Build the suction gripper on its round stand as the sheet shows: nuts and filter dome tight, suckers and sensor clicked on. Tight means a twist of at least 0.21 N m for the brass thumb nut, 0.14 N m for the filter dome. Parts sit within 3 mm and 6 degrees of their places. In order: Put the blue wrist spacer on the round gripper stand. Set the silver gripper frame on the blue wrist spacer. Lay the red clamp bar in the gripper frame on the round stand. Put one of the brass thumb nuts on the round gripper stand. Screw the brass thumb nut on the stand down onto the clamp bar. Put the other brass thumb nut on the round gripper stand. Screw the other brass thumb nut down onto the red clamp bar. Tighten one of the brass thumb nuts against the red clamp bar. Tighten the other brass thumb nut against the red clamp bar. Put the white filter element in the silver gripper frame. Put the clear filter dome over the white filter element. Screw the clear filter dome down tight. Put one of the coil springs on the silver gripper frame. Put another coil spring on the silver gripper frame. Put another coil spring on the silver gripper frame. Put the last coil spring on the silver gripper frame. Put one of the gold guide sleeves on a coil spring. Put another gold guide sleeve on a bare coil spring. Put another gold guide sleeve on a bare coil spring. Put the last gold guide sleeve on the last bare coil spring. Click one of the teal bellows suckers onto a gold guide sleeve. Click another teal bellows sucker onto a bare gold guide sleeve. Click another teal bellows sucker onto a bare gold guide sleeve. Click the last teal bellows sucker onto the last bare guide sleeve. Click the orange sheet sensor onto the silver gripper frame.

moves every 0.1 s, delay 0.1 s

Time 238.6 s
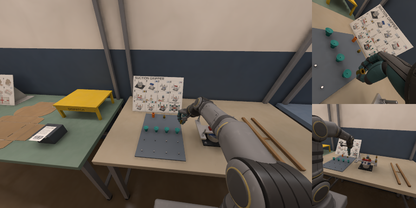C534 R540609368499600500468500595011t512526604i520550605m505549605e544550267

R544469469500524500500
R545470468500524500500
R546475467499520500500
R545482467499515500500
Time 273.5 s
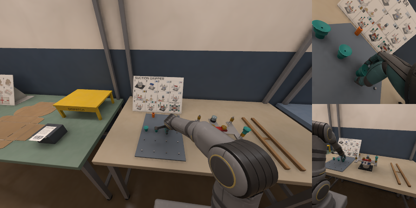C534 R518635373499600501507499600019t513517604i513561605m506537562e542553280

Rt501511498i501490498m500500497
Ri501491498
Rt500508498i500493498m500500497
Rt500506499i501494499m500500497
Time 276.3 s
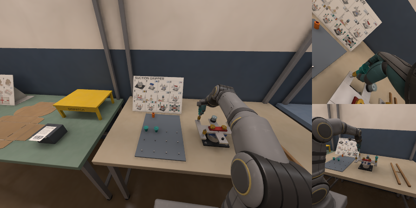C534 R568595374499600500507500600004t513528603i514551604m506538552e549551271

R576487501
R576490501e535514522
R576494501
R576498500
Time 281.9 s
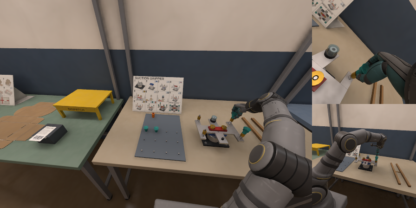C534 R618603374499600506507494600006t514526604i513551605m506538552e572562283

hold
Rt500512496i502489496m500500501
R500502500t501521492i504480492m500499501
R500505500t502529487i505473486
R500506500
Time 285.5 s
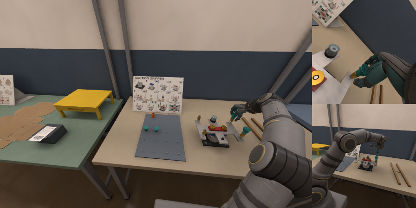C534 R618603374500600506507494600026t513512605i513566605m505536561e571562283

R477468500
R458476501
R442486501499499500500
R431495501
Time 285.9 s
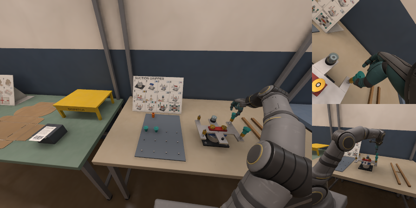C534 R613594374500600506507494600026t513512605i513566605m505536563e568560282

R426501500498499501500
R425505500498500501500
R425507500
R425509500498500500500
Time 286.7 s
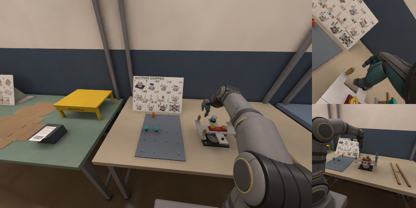C534 R571596374500600504507496600026t513512605i513566605m505536563e549551271

R426515500
R427516500499500501500
R427518500499500501500
R428520501
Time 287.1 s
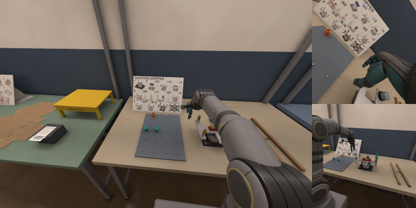C534 R548600374500600502507498600026t513512605i513566605m505536563e545551268

R428522501498499500500
R429524501
R430527501
R434532500
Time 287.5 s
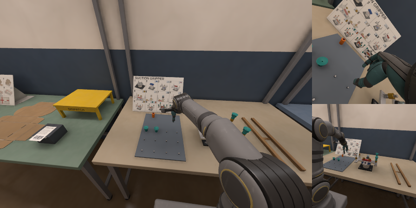C534 R523607374500600500507500600026t513512605i513566605m505536563e543551272

R440537500
R455539500500500501500
R471537500
R486526499
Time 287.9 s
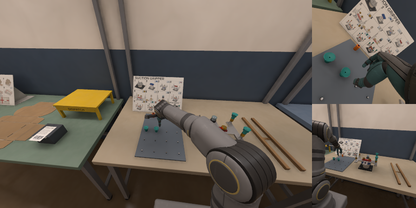C534 R504618374500600500506500600026t513512605i513566605m505536563e540553279

R495515499
R499505500500500500500
R501502500
hold
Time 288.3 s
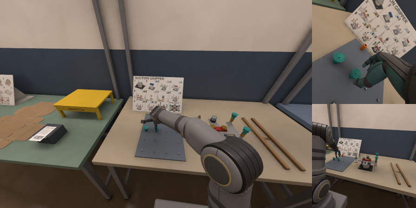C534 R500624373500600500506500600026t513512605i513566605m505536563e539555282

hold
hold
R501506501
R501513502500501500500
R500520502
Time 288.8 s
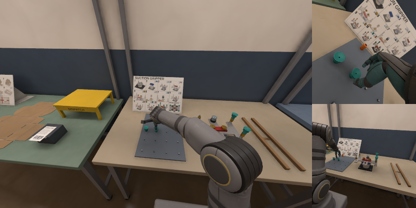C534 R500625373500600500506500600026t513512605i513566605m505536563e539555282

R500522502t500503500i500498501
R500523501t500505500i500496501
R501521500t500505500i500495500
R501515500i500497500m500500499
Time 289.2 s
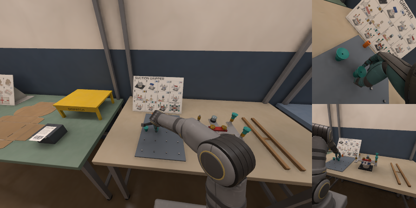C534 R500632374500600500507500600022t513515605i513564606m505536563e538556285

Rt500507499i500493499m500500498
Rt500501500i500498500m500500499
Rt500505499i500494499m500500499
Rt500508498i501491498m500500497
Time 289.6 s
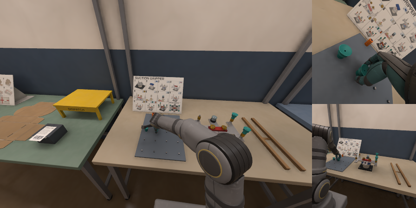C534 R500635374500600500507500600015t513520604i513559605m505536561e538556286

Rt501510498i501490498
Rt501509498i501492498
Rt500507499i500494499m500500497
Ri500493499
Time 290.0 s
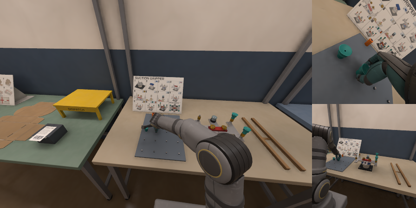C534 R500635374500600500507500600006t513526603i514553604m505536558e538556286

hold
Rt500508499i501492498m500500497
R501500500t500508498i501491497
Rt500509498
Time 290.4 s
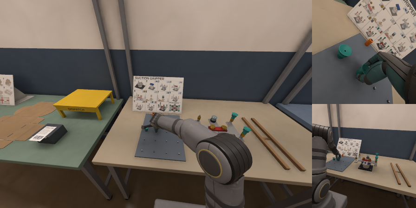C534 R500635374500600500507500600005t513526604i513552605m505536555e538556286

Rm500501498
hold
hold
R502490500
R505479498
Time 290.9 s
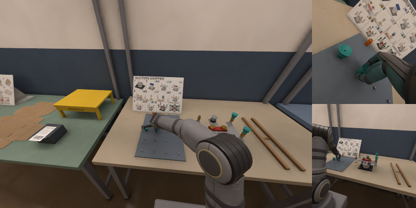C534 R500635374500600500507500600005t513527604i513551604m505537553e538556286

R517466494
R531459488
R544456484
R552456480
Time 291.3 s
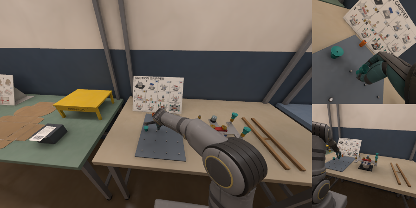C534 R504627372500600500507500600004t513527604i513551604m505537553e540554281

R556458478
R559460477
R561462477
R562463477
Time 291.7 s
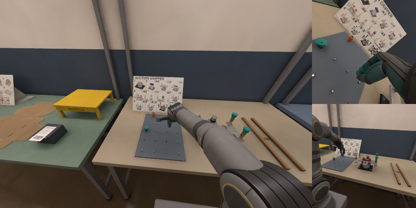C534 R523613365500600500507500600004t513527604i513551604m505537553e541550266

R562464476
R563466476
R564469475
R565471476
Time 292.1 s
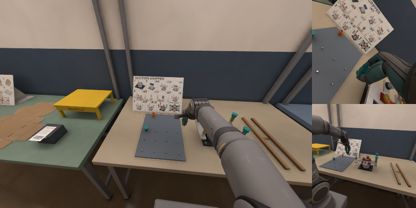C534 R539603359500600500508500600004t513527604i513551604m505537553e540550255

R564477476
R561484477
R546498482
R530508489
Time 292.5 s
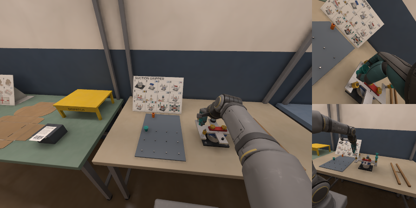C534 R561595351500600500507500600004t513527604i513551604m505537553e540550250

R515512495
hold
hold
hold
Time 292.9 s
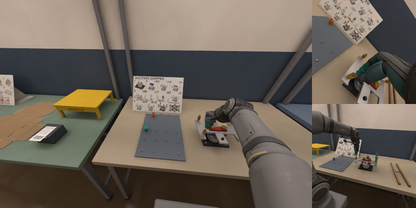C534 R566598349500600500507500600005t513527604i513551604m505537553e541550250

R500500500
hold
R500500500
R500502500502500499500
R500505500503500498500e494501495
R499507499505500497500
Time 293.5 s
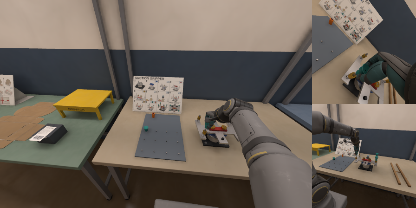C534 R566598349500600500507500600006t513527604i513552604m505537553e541550249

R499508499
R500508500
R500508501
R501508501
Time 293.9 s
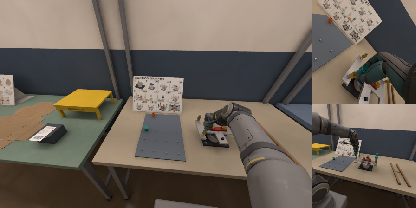C534 R566600349503600504507495600006t513526604i513552604m505537553e539550247

R500508501
R500507500
hold
hold
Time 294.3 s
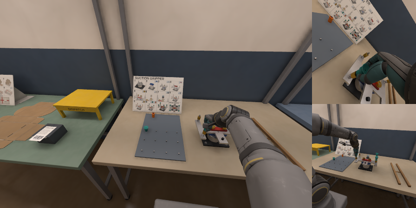C534 R566603349503600505507495600006t513526604i513552604m505537553e539550247

hold
R501500501
hold
hold
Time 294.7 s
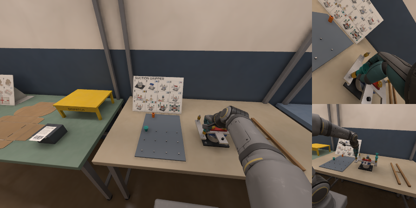C534 R566603349503600505507495600006t513527604i513552604m505537553e539550247

R501501500t501517494i503483494m500500501
R501503500t502527488i505474488
R500505500t503529486i506472486
R500507501
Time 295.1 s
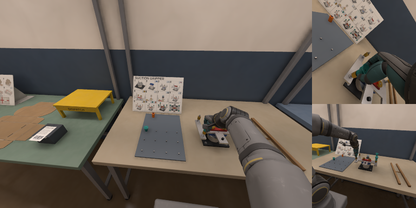C534 R566603349503600504507495600005t512527604i513551604m505537553e539550248

R500508501
R501509501m500500499
R501511501
R500512501
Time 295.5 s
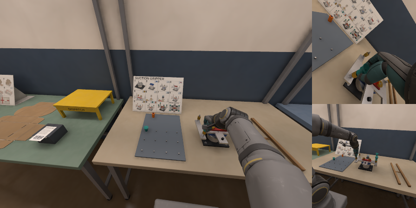C533 R566604349503600505507494600004t512528603i513551604m505538553e539550248

R500513500
R501500501499500500500
hold
hold
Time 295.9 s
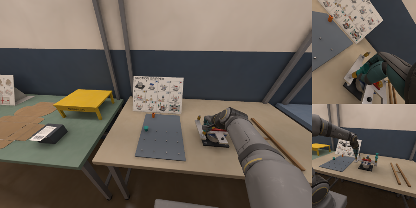C533 R566604349503600506507494600004t511528603i513551604m505538553e539550248

hold
hold
hold
R500499500
R500498500
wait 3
Rt502515495i502485495
R501499500t500501500i500499500
Rt500499500i500501500
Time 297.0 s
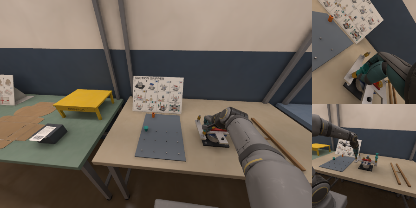C534 R566604349503600505507495600005t511527604i513551605m505538552e539550247

Rt500499500i500501500
Rt500499499i500501499
Rt500498500i500502500
Rt501490500i500509500m500498503
Rt501487500i500515500m500499506
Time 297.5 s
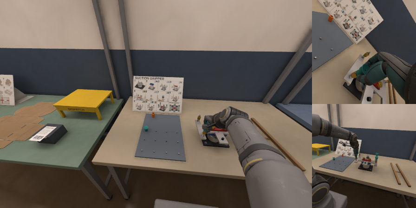C534 R566604349503600505507495600008t511525604i513554605m505538552e539550247

Rt501490500i500510500m500500507
Rm500501506
Rm500500505
R500498501t500500501m500500502
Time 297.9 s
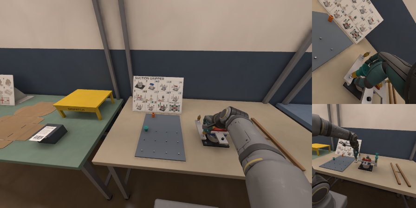C534 R566604349503600505507495600025t512513604i513566605m505537559e539550247

R500488501m500500503
R499476502t500499501i500501501
R490469505500500501500
R477471509
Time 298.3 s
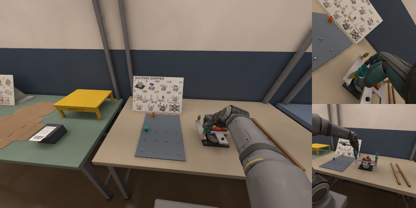C534 R566601349503600505507495600026t512513605i513566605m505536562e539550247

R459482514499500501500
R444495519
R434506523m500500499
R429513524499499501500
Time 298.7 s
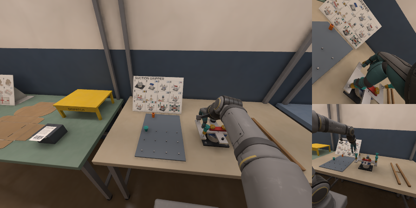C534 R556594352502600504508495600027t512512605i513567606m505537563e538550248

R428516524499499501500
R429519524498499502500
R429521524
R430523524499500502500
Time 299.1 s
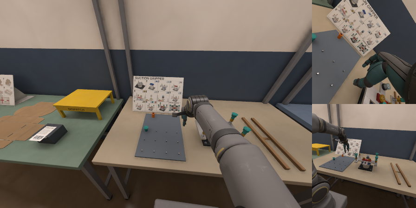C534 R534598359502600503507497600028t512512605i513567606m505537562e538550254

R430524524499500502500
R430525523
R431527523499500502500
R432529523
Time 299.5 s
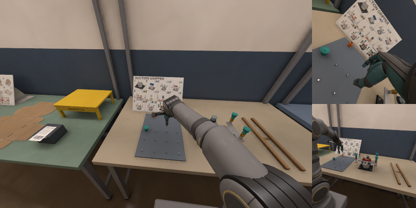C534 R515605365501600501507499600028t512512605i513567606m505537562e541550267

R434532522
R438535521500500501500
R451537516
R467535511
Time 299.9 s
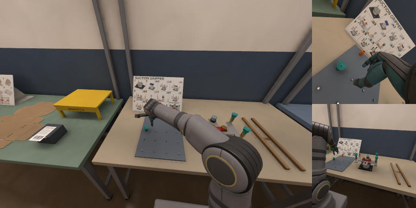C534 R492615372500600499507501600028t512512605i513567606m505537562e539556284

R483525506
hold
hold
hold
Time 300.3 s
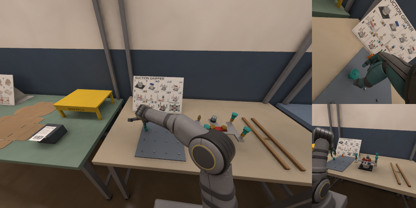C534 R483624375499600500507500600028t512512605i513567606m505537562e536560292

R501500500
hold
R501501500
R500507500
R500514500500500499500
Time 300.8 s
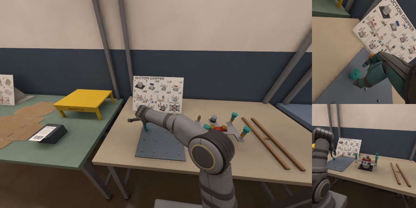C534 R483624375499600500507500600028t512512605i513567606m505537562e535560292

R500519500
R500522500t501503500i500497500
R501523500t501505500i500495500
R501521500i500495500
